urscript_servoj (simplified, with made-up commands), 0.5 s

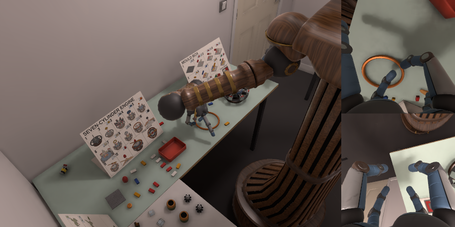R joints 75 66 -106 123 61 -90 6, 516 -321 928, 0 0 -100, 71 70 0, 83, tips 0 -51 178, 52 0 179, 0 51 178, -52 0 179. L joints 76 79 -127 121 60 -65 -31, 461 368 843, 0 -1 -100, -6 100 -1, 22, tips 0 21 163, 146 0 157, 0 -21 163, -146 0 157. Torso joints 445. Base. Camera -408 981 1965, 64 -32 -70, -52 -85 -9
right: servoj([1.3079, 1.1469, -1.8515, 2.1399, 1.0625, -1.5761, 0.1082])
right: rq_move(147)
right: set_thumb([0.000, -0.051, 0.178])
right: set_index([0.052, 0.000, 0.179])
right: set_middle([0.000, 0.051, 0.178])
right: set_ring([-0.052, 0.000, 0.179])
left: servoj([1.3203, 1.3830, -2.2132, 2.1133, 1.0393, -1.1423, -0.5427])
left: rq_move(227)
left: set_thumb([0.000, 0.021, 0.163])
left: set_index([0.146, 0.000, 0.157])
left: set_middle([0.000, -0.021, 0.163])
left: set_ring([-0.146, 0.000, 0.157])
set_torso([0.445])
set_base([0.000, 0.000, 0.0000])

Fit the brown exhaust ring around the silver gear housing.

right: set_middle([0.000, 0.050, 0.178])
left: servoj([1.3052, 1.3621, -2.2228, 2.0981, 1.0179, -1.1494, -0.5202])
left: set_thumb([0.000, 0.021, 0.162])
left: set_ring([-0.145, 0.000, 0.157])
set_base([0.000, 0.000, 0.0001])
